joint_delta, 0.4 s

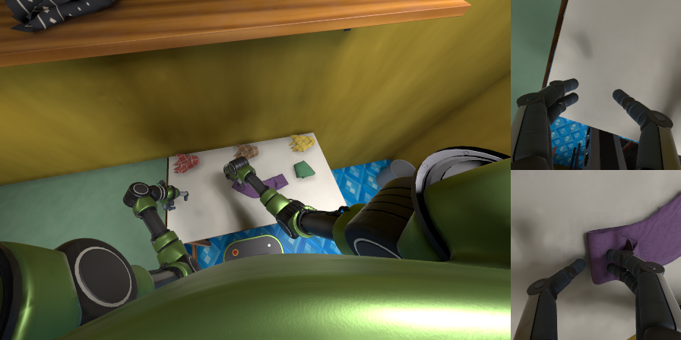R joints -28 12 69 14 -51 154, 505 23 23, -8 -9 -99, -66 -74 12, 30, tips 0 -24 146, 12 23 147, -12 23 147. L joints 29 -6 103 40 -101 89, 407 320 106, -1 0 -100, 36 -93 0, 50, tips 0 34 145, 12 -33 146, -12 -33 146. Torso joints 740. Base. Head -11 63. Camera 95 -11 945, 45 -9 -89, -19 -98 0

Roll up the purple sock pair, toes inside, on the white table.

R500500498501502499499t500500500i500500499m500500501 L500501499500500500501t500500500i500500500m500500500 B500500500 E500500
